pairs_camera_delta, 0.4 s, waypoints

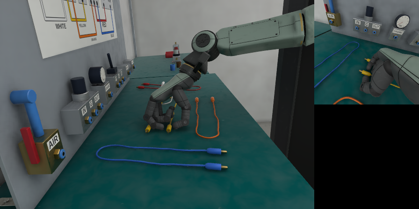R 32 73 620, 7 99 -7, -98 9 20, 12, tips 22 34 129, 24 77 129, 8 52 90, -13 48 80. Base. Camera 280, -8 -94 -34

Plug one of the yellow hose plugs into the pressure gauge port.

position x=+1 y=+2 z=+0 rotation rx=-0.1 ry=+0.1 rz=-0.1 grip=-2 thumb thumb_x=+0 thumb_y=+3 thumb_z=+0 index index_x=+0 index_y=-1 index_z=+2 middle middle_x=+0 middle_y=+1 middle_z=+0 ring ring_x=+0 ring_y=+0 ring_z=-1 | base forward=+0 left=+0 turn_left=+0.0
